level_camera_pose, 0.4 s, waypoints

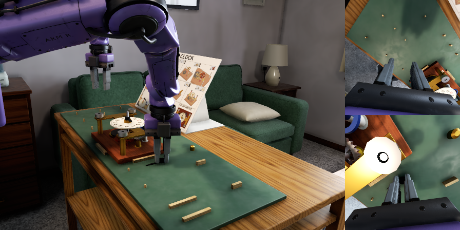R -21 359 748, 0 100 0, 99 0 14, 14. L -265 232 1089, 0 100 0, 93 0 -38, 40. Base. Camera 1179, 1 30 95, 100 -3 0
R495590437500600500599500514014 L434558522500600500593500462040 B500500500

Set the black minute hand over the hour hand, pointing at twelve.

R491569441500600500595500468000
